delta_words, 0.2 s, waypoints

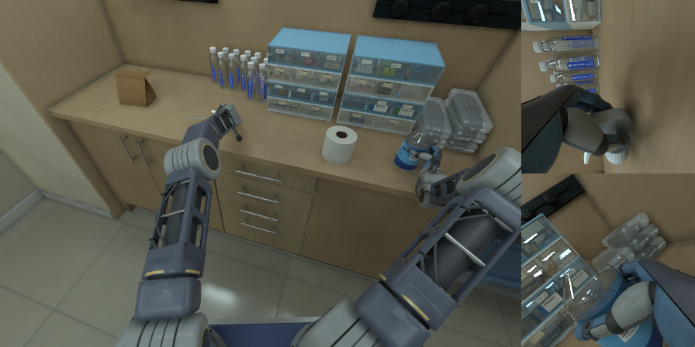R 524 544 653, -37 0 93, 93 0 37, 72, tips 14 -3 105, 18 81 106, 4 81 105, -11 80 102. L -151 610 888, -54 74 41, -47 15 -87, 21, tips 13 -20 105, 18 -55 105, 4 -53 106, -10 -51 102. Camera 633, 0 72 69, 100 0 0

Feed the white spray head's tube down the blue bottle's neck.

R right 0 tipaway 0 close 14t500528500i500488501m500491500r500494501 L left 1 close 18t502473491i499513496m500506497r500504499
